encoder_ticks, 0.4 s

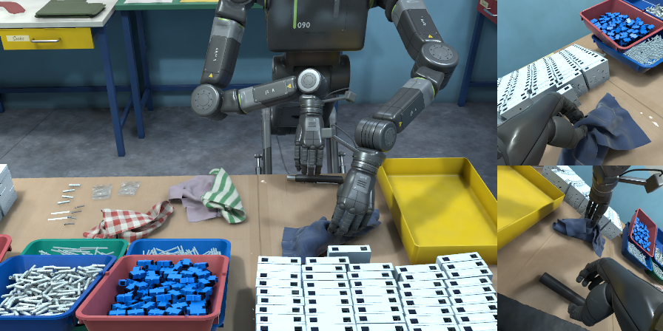R joints 31 19 -65 118 0 -101 71, 374 -31 50, 0 0 -100, 99 -11 0, 41, tips 15 19 124, 21 75 125, 4 75 125, -12 74 122, -28 76 109. L joints 71 10 -85 53 61 -39 46, 644 -23 65, -5 -30 -95, -98 18 0, 0, tips 16 -43 123, 21 -57 125, 4 -56 125, -13 -52 122, -27 -53 110. Torso joints 297. Base. Camera 1562 -225 808, -85 1 -53, 2 100 -1
2406,2261,1312,3392,2043,893,2855,41,15,19,124,21,75,125,4,75,125,-12,74,122,-28,76,109,2858,2160,1080,2649,2742,1605,2569,0,16,-43,123,21,-57,125,4,-56,125,-13,-52,122,-27,-53,110,297,0,0,2048

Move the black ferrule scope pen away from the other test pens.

2384,2266,1297,3356,2014,940,2872,35,15,23,124,21,71,125,4,73,125,-12,73,122,-27,75,109,2858,2160,1080,2648,2742,1605,2568,0,16,-53,118,21,-48,122,5,-52,123,-13,-52,122,-27,-53,110,297,0,0,2048
